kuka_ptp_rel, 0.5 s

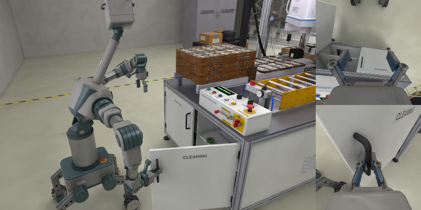R joints 47 103 -103 118 -110 -66 -16, 321 -442 131, 89 36 -28, 38 -93 2, 11. L joints 133 13 -64 105 108 -114 98, 453 -6 453, 0 0 -100, 0 100 0, 96. Torso joints 17. Base. Camera -149 -1281 1000, 45 79 -43, 86 -51 -3

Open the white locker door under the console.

R: PTP_REL {A1 -3.75, A2 -0.16, A3 0.70, A4 -23.37, A5 -11.47, A6 -11.46, A7 20.91}
R: GRIP(0.0)
